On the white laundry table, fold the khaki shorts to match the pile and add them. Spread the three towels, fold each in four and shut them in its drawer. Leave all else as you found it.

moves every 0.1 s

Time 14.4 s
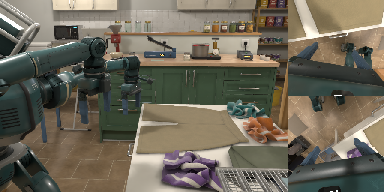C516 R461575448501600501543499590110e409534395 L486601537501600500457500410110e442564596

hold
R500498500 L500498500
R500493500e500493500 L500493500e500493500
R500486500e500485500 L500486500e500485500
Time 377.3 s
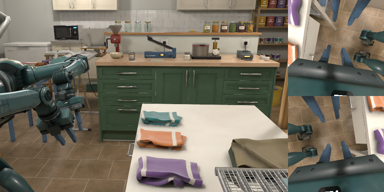C516 R433605465526588540596473498033e398547371 L433605486526591468404528501033e419555578

hold
R507499494500500499503 L504505511501498495503
R514498488500501498504 L508511522503497489504
R517498485 L510513526503496487500
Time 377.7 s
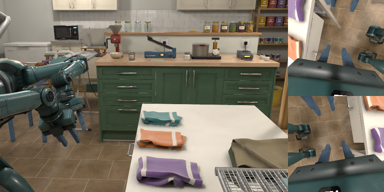C516 R436605462527587540596471497037e396548370 L435608491534589471407536500037e417556582

R518499486500501499500 L511513525503496488500
R520499487500501498500 L512514525503496488500
R521499487500501498505 L512515524503496487505
R522499487500501498500 L512516524504496487500
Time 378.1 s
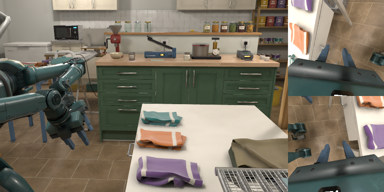C516 R446604455530587540595469496042e395550368 L441615503555581479417556496042e412560589

R523500488499501498500 L513516524504496488500
R524500489499501498500 L514517524503495488500
R525500490500501498504e502501501 L515517524503496487503e491513510
R525500491e504501503 L515517522503498487500
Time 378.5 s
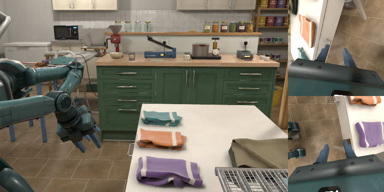C516 R457604450533586539594466495046e395551368 L448622514571569486429571494045e408566594

R526500491500500499500e506501505 L515518522503499487500
R528501492 L516520522503499488500
R529502492500500500505 L518520521503499488500
R531502492 L520521521503499487500
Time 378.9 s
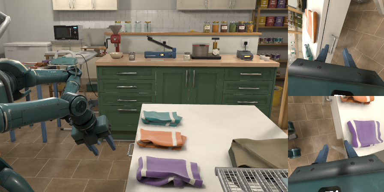C516 R467605447533586539594466495051e399552371 L454630522581558490442581497045e403573598

R533502492 L520521521502499487503
R533503492 L521522521502499488500
R534503493500500499504 L521523521503499488504e498514498
R536503493 L522524520503499487500e500516496
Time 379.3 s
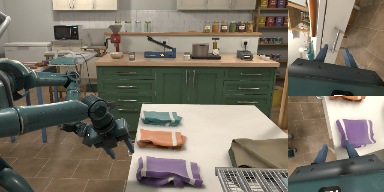C516 R484606443533586539594466495055e405555377 L465641533592539494461592500050e400580599

R534503494 L520523517503500488500e501516495
R521502497 L512514511502500493500
hold
R500499499 L500500500
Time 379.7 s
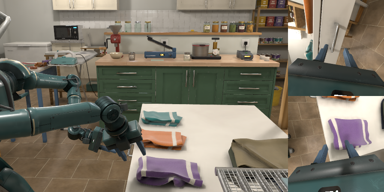C516 R492607442533586539594466495055e409557382 L469646536595531495469595502050e401585598

hold
hold
hold
R501499500
R501499501 L500499501
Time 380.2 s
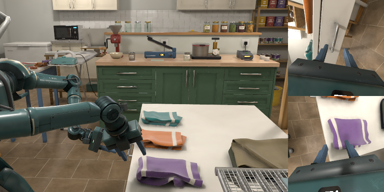C516 R492606442534586539594465495055e409557382 L469646536595531495469595502050e401585598

hold
hold
hold
L510502499500500500497
L519504498500500500493
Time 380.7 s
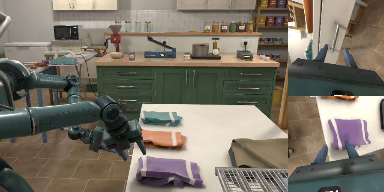C516 R492606442534586539594465495055e409557382 L469646537595531495469595502050e401585597

L521504498
L519503498500500500497
L517503498
L516504498e509498492
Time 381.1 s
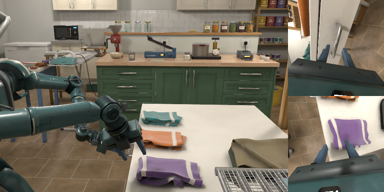C516 R492606442534586539594465495055e409557382 L479648536595531495469595502040e404586594

L514504499
L513503499
L512504500
L510504500
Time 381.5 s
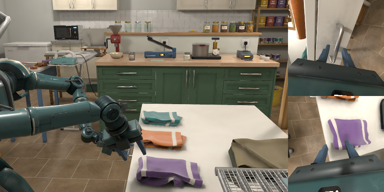C516 R492606442534586539594465495055e409557382 L486650535595531495469595502040e407586591

L506502499
hold
hold
hold
L500500501500500500487
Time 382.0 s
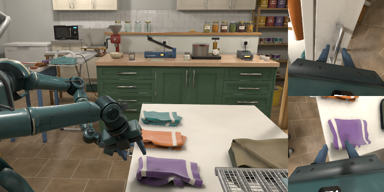C516 R492606442534586539594465495055e409557382 L487650535595531495469595502040e408586590

hold
L500500500
hold
L500500500500500500487
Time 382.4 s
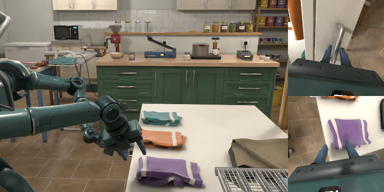C516 R492606442534586539594465495055e409557382 L487650535595531495469595502027e408586590

hold
hold
hold
L500500500500500500486
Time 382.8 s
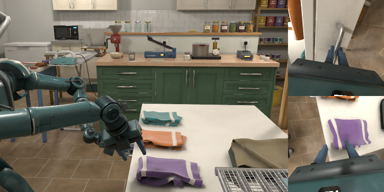C516 R492606442534586539594465495055e409557382 L487650535595531495469595502014e408586590

hold
hold
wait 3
L496499500
L492499500
